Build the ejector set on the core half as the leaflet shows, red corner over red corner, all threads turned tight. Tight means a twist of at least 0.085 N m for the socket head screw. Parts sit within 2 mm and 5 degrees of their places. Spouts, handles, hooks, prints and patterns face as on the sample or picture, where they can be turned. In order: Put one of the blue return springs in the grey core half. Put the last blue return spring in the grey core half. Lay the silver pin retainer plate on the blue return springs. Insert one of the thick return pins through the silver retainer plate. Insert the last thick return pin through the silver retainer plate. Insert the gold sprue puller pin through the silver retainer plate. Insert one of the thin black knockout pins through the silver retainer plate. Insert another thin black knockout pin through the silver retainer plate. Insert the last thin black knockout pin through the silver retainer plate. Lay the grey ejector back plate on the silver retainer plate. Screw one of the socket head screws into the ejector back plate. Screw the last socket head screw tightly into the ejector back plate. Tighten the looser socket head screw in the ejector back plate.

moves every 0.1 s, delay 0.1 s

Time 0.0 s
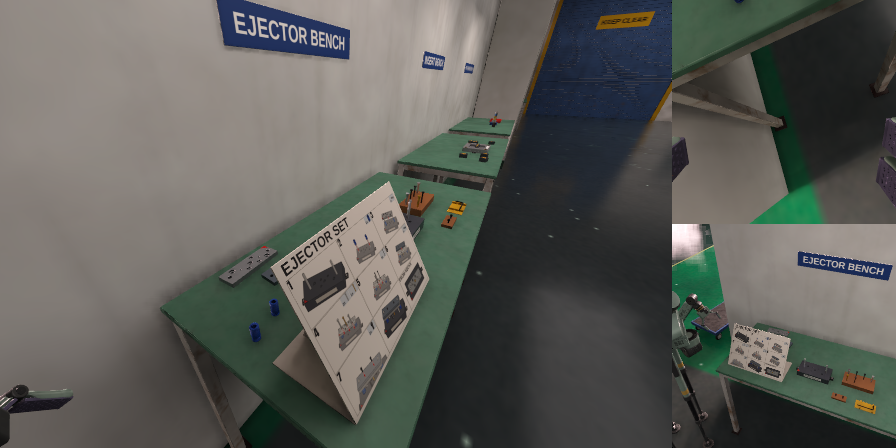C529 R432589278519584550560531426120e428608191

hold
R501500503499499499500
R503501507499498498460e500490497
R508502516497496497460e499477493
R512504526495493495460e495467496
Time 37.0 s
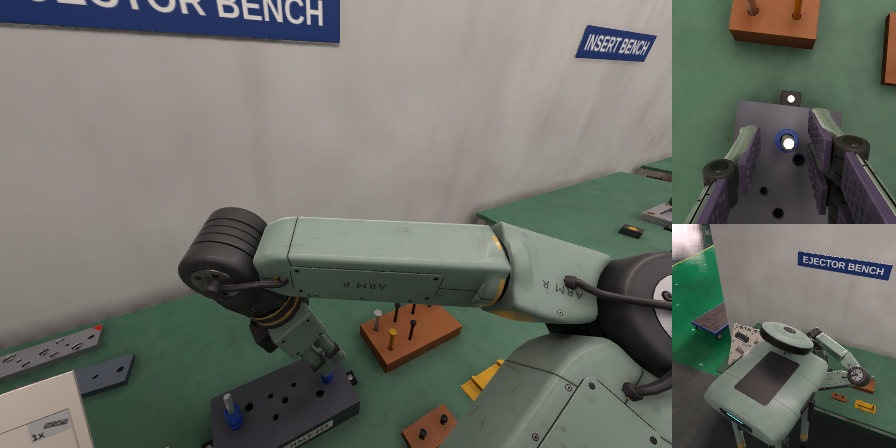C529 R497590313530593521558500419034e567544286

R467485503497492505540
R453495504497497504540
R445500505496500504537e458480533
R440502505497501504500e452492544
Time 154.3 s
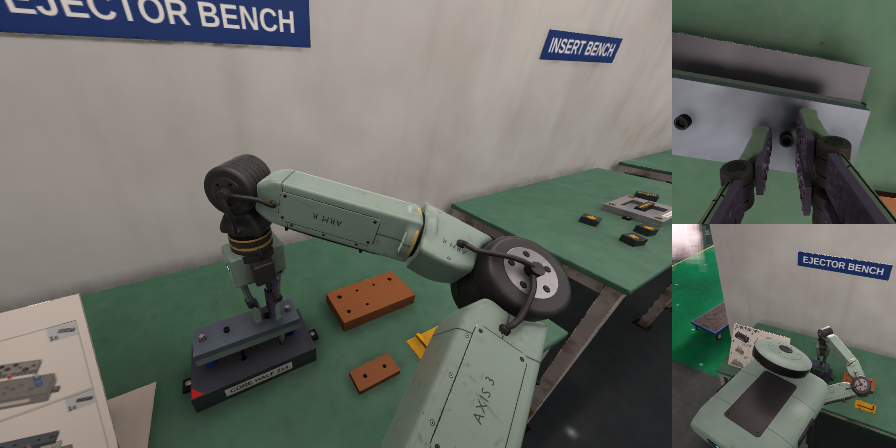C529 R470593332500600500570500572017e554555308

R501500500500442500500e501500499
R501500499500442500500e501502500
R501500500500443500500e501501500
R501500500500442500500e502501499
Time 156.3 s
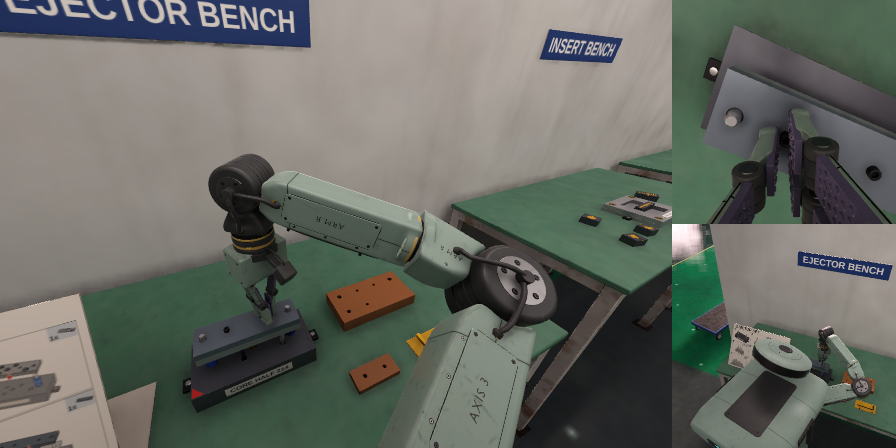C529 R471593333499600500434499425006e554560310

hold
R501500500500518500500e502488493
R501500500500537499500
R501500500500551499500
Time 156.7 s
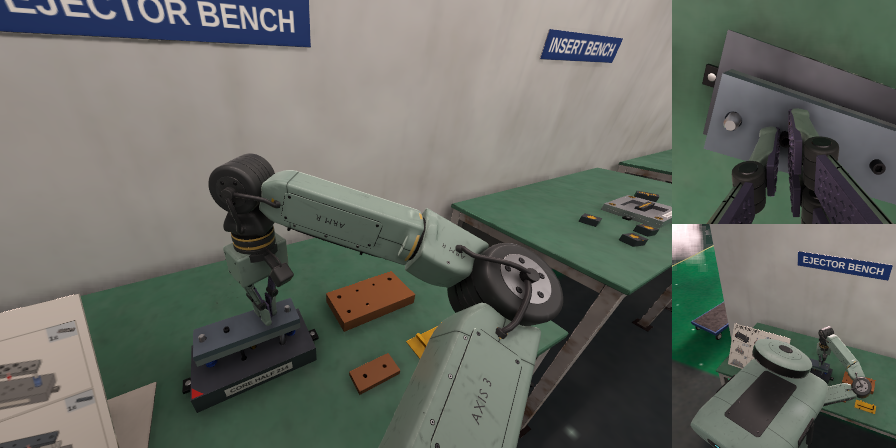C529 R471593333500600500418500443006e555556308

R501500500500556500500
R501500499500558500500
R501500499500560500500e501483489
R500501499500559500500e500498499
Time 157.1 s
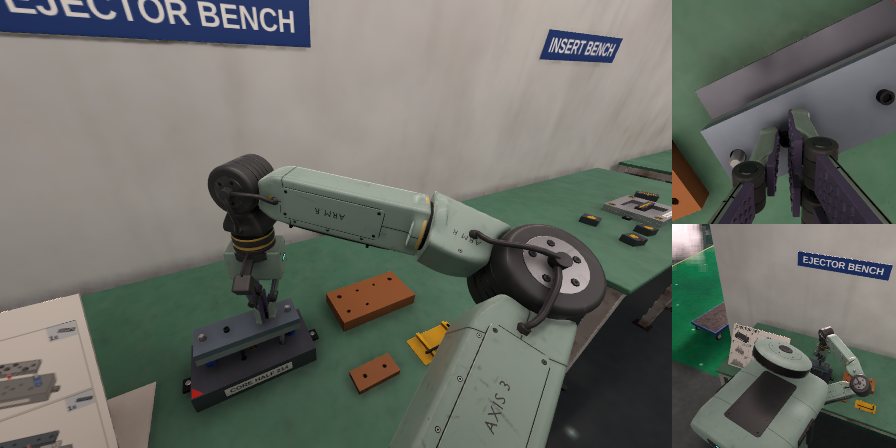C529 R471593333499600500402500519006e555547303

R500501499500560500500e500505503
R500501500500560500500e499499500
R500501500500559499500e499499500
R500501500500558499500e499502502
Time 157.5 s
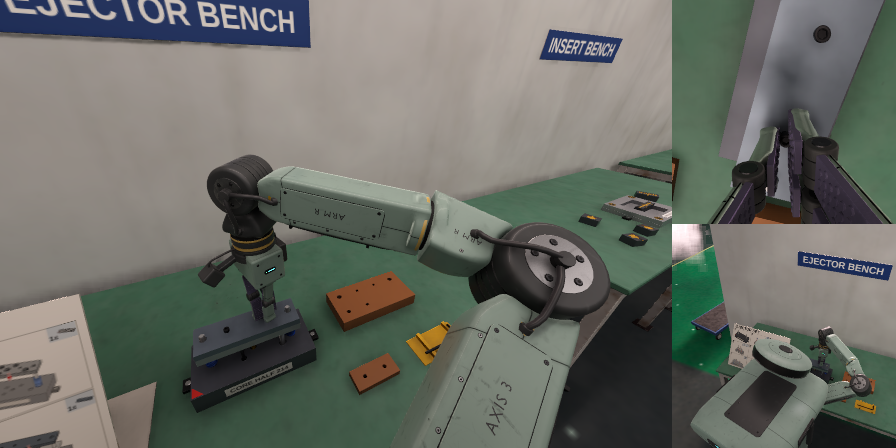C529 R471593332499600500441500581005e555548303

R500501500500558500500e499499500
R500501500500559500500e500499500
R500501500500559500500e499502502
R500501501500558500500e499499500
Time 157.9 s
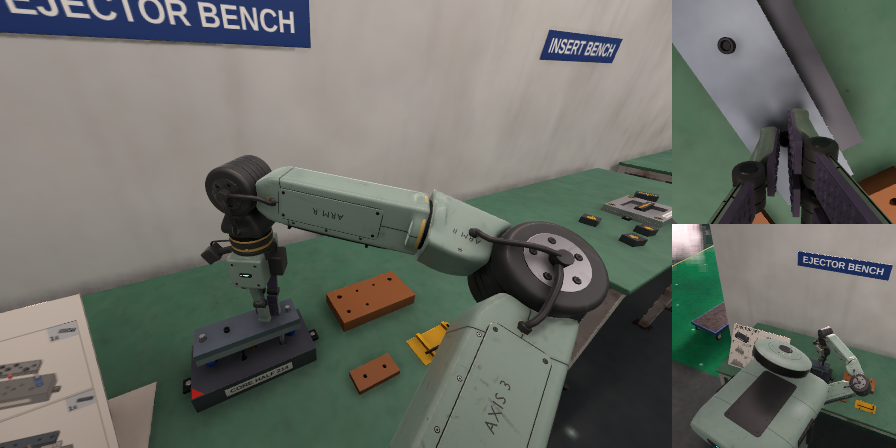C529 R471593332500600500529500596005e555548303

R500501501500558500500e499499500
R500501501500559499500e499501502
R500501501500559499500e499499500
R500501501500559500500e499500500
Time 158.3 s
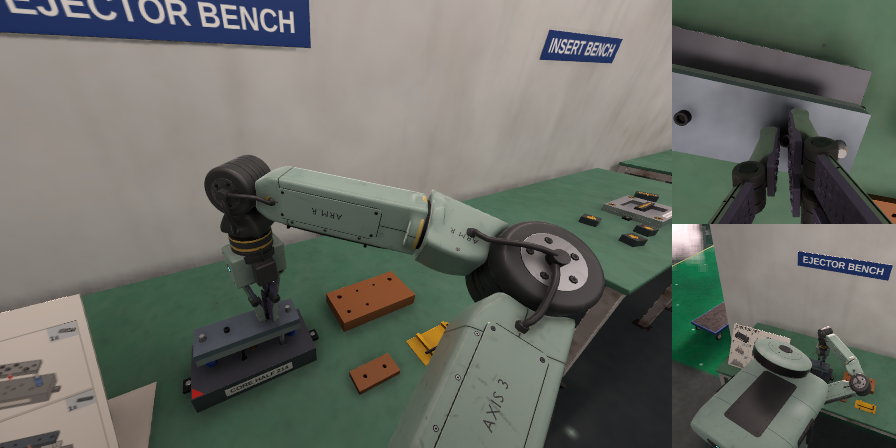C529 R470593332500600500590500543005e554547303

R500501501500559500500e500503502
R500501501500560500500e500499500
R501501501500558500500e500500500
R501501501500559500500e500503501
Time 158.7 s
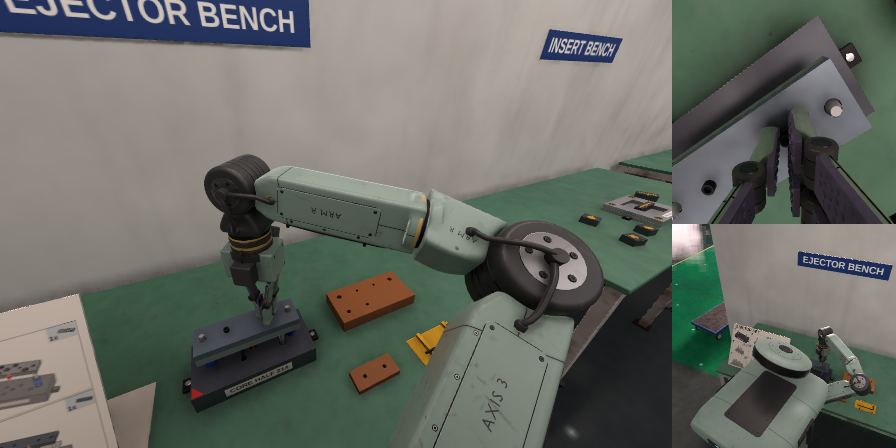C529 R470593333500600500592500462005e555547303

R501501501500557500500e500500500
R501501501500554499500e500500501
R501501501500547499511e500498499
R501501501500530500500
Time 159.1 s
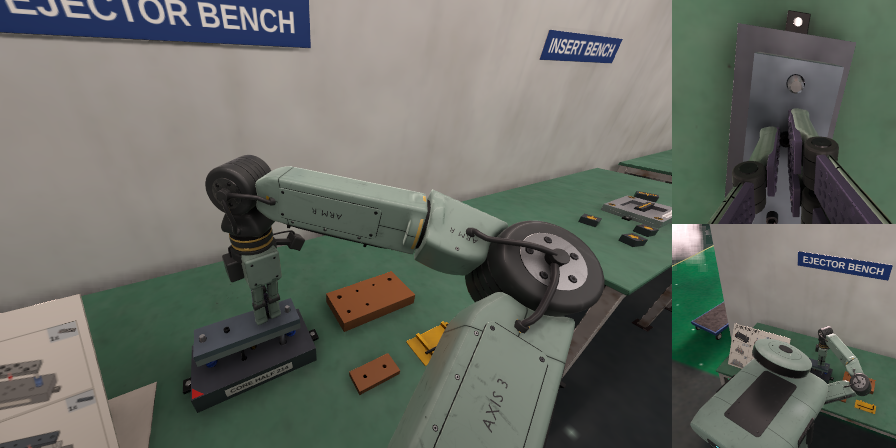C529 R471593333500600500541500409006e555547304

hold
hold
R500500500500497500500
R499500499500482500500
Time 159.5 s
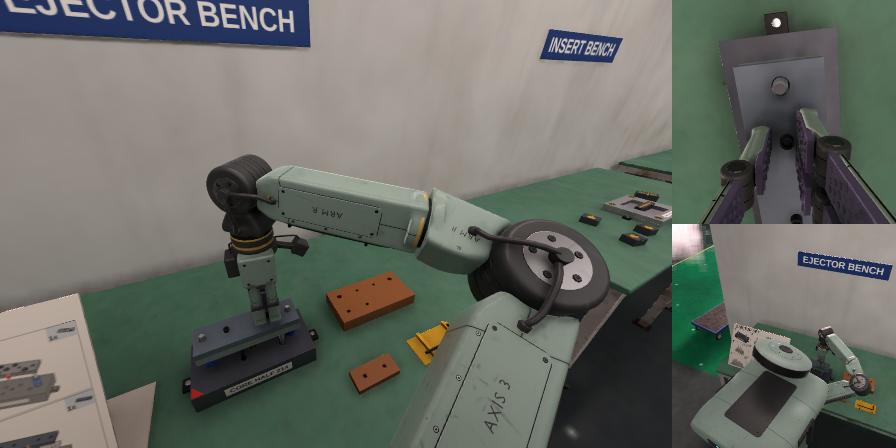C529 R471593333500600500533500406017e555547303

R499500499500464500500
R499500500500451500500e498526516
R499500500500446500500
R499500499500443500500e498512508
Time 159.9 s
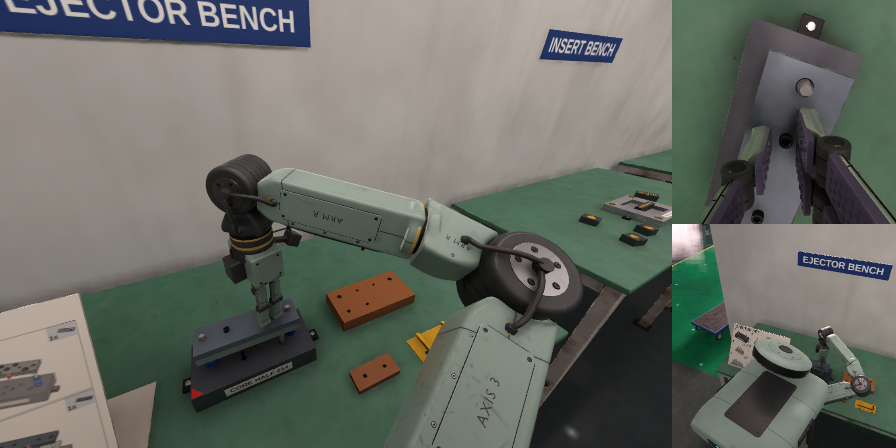C529 R470593333500600500581500442017e554555308

R500500499500442499500e499499501
R500500499500442499500e500499500
R500501499500442500500e500499499
R500500500500443500500e501501500
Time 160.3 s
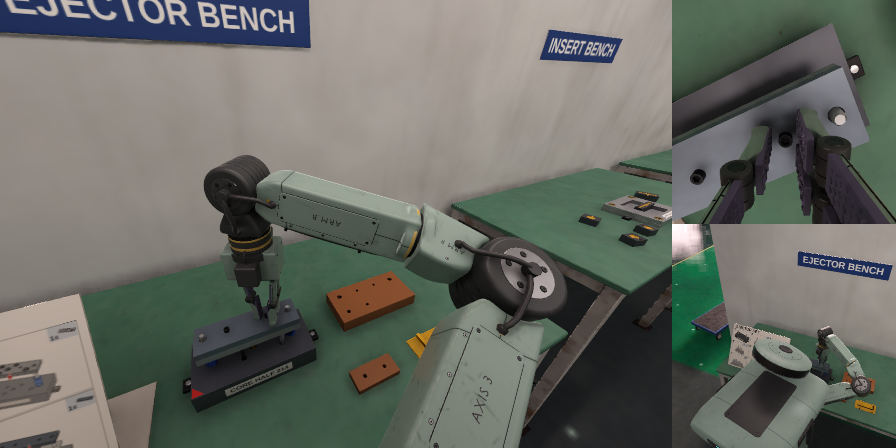C529 R470593333500600500598500520017e554556308

R501499499500444500500e501500499
R501500499500442500500e501500499
R501501499500441500500e501498498
R500500500500442500500e501497498
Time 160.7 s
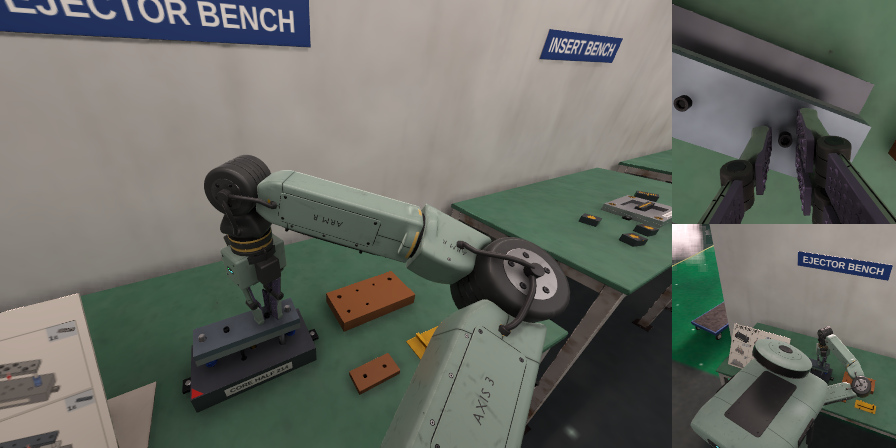C529 R471593332500600500562500579017e554556308

R501500500500443500500e501498498
R501500500500443500500e501502500
R501500500500443500500e501500499
R501500500500443500500e500501500
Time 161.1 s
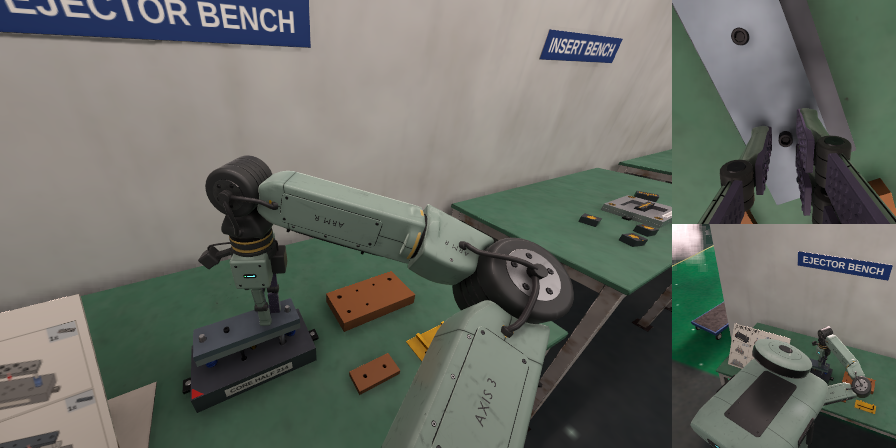C529 R471593332500600501485499599017e555556308

R501500500500443500500e500501500
R500500500500442500500e500500500
R500500501500443500500e500502501
R501500501500442500500e500500500
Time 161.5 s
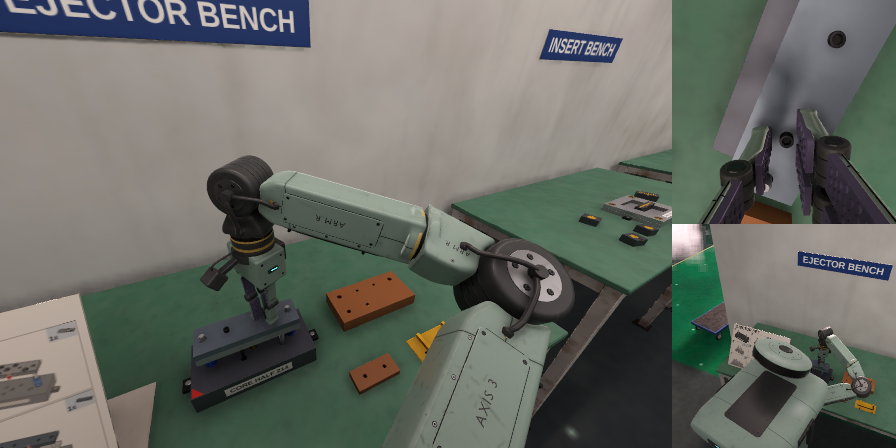C529 R471593332500600500418499557017e555556308

R500500501500442500500e500502501
R500500501500442500500e499499500
R500500501500443500500e499495498
R500500501500448500500e499500501
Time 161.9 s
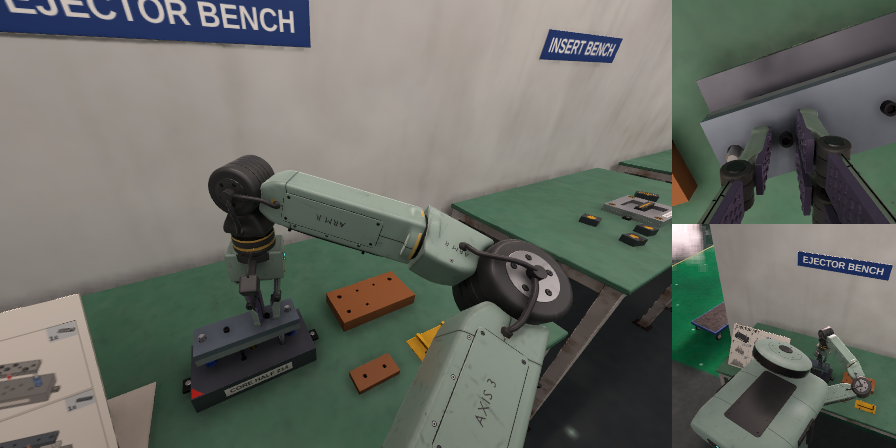C529 R471593333500600500402499479017e555556308

R500500500500453500490
R499500500500466500500
R500500501500479500500e499501501
hold
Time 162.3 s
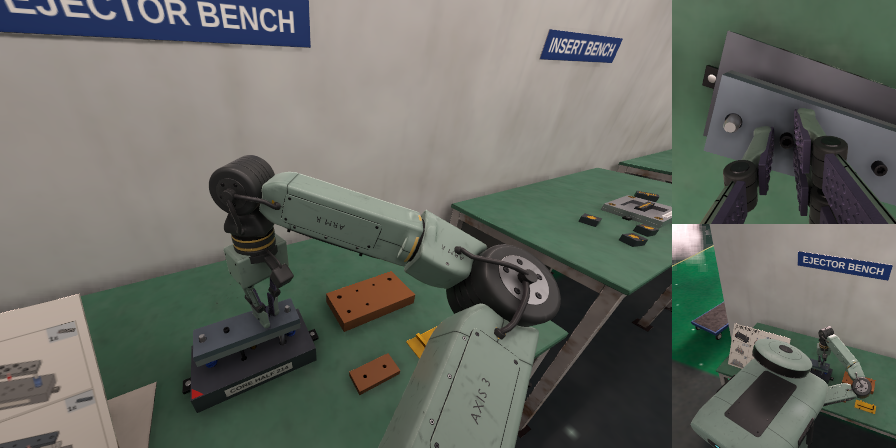C529 R471594333499600499432499427007e554559309

hold
R500500500500500500500
hold
hold
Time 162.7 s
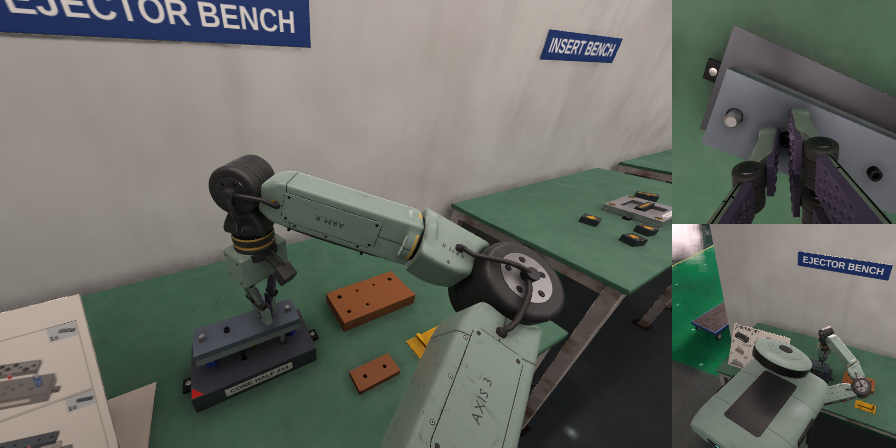C529 R471593333499600499434499425006e554558309

hold
R501500500500518500500
R501500500500538500500e503480488
R501500500500551499500
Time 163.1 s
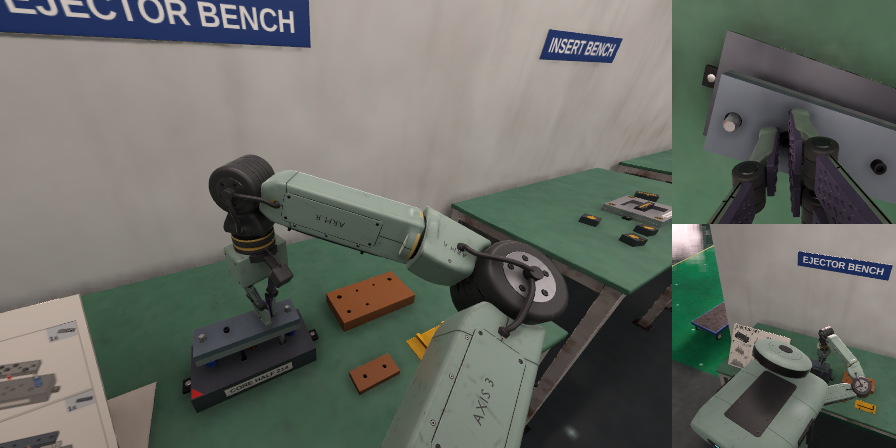C529 R471593333499600499418499443006e555555307

R501500499500556499500
R501501499500558500500e501484489
R501501499500558500500e501496496
R500501500500558500500e500497498
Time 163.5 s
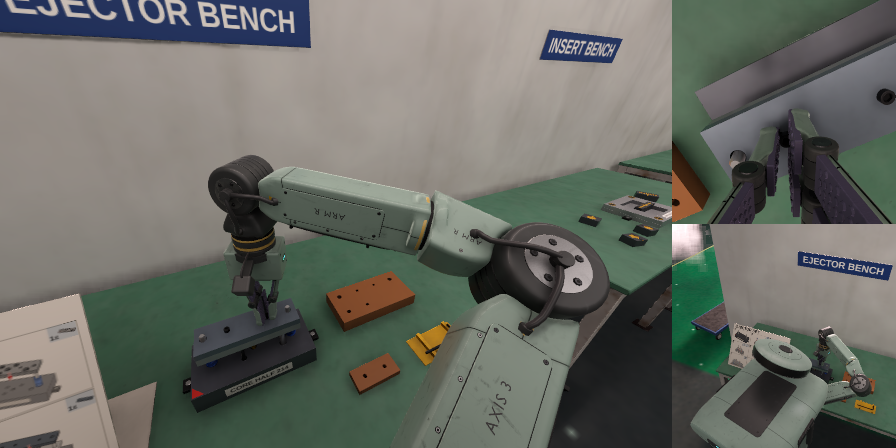C529 R471593333499600500401499510006e555548303

R500501500500559499500e500499500
R500501500500559499500e500502502
R500501500500559500500e500500500
R500501500500560500500e500500500
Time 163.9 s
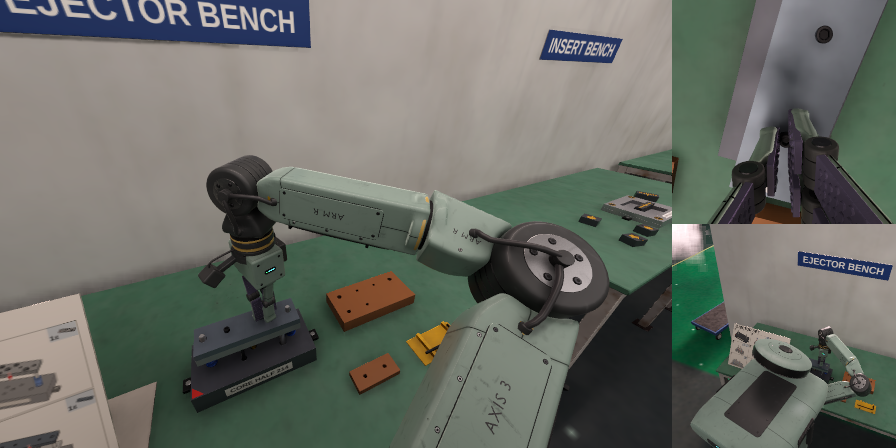C529 R471593332500600500441500581006e555547303

R500501500500558500500e500502501
R500501500500559500500e499503502
R500501500500559499500e499502502
R500501501500558499500e499501502
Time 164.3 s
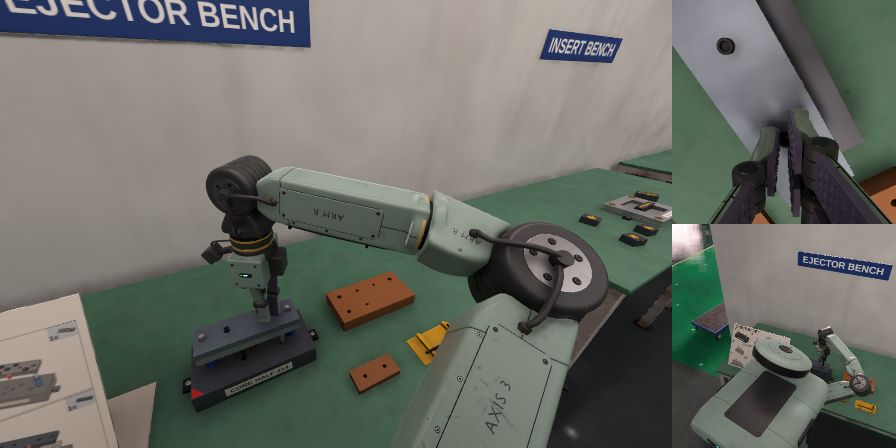C529 R471593332500600500530500595006e555547303

R500501501500558500500e499500501
R500501501500559500500e500501501
R500501501500558500500e499500501
R500501501500559499500e499496499
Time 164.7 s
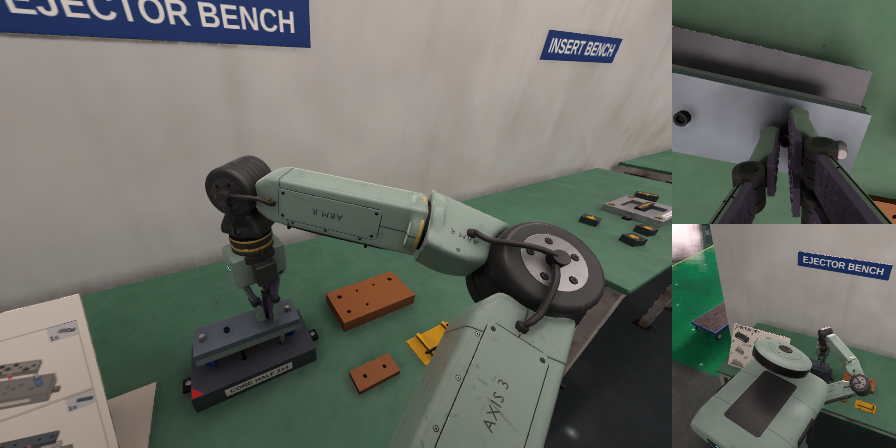C529 R470594332500600500590500543005e555548304

R500501501500559499500e499498500
R500501501500558499500e499503502
R501501501500559500500e500500499
R501501501500559500500e501500499
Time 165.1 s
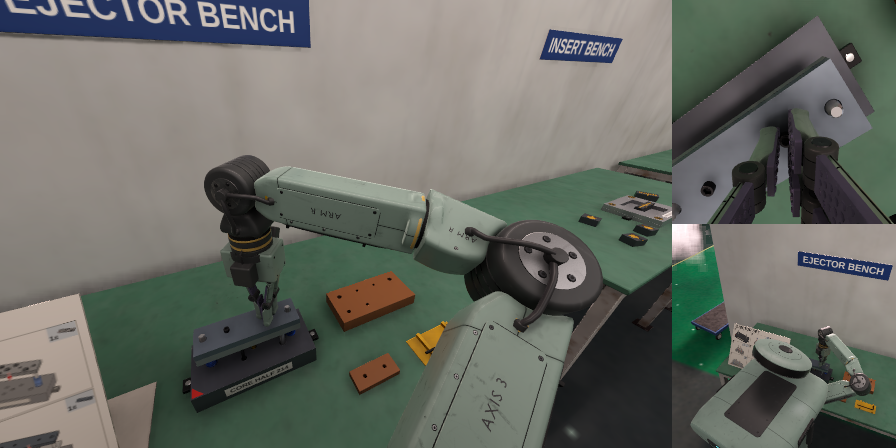C529 R470593333500600500593500462006e554547303

R501501501500558500500e501504502
R501501501500554500500e500502501
R501501501500547500511
R501501501500528499500
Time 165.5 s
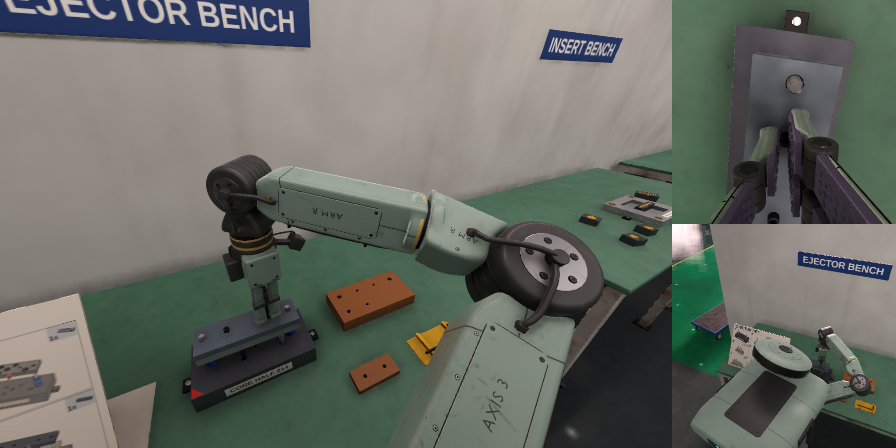C529 R471593333500600500542500409005e555546303

R500501501500512499500
hold
hold
hold
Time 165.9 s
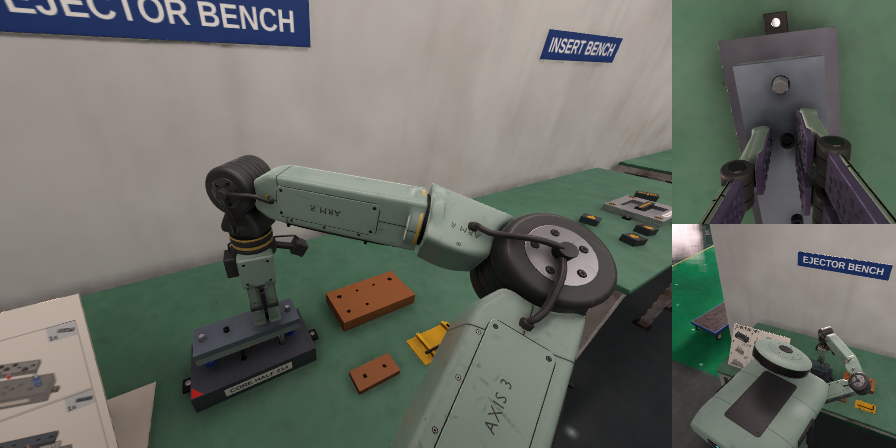C529 R471594333500600500531500405017e554544302

R500500500500497500500
R500500499500482500500
R500500499500464500500e501520512
R499500500500452500500
